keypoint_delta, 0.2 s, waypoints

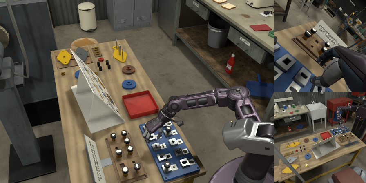R 80 943 767, -2 100 -3, -93 -3 -38, 37, tips 13 14 104, 20 64 105, 5 64 105, -9 33 56, -18 32 50. Base. Camera 1843, 0 65 76, 100 -1 0

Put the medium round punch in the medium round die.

R451491502503498502502500504t500501500i500501500m500501500r500500500l501500499 B500500500
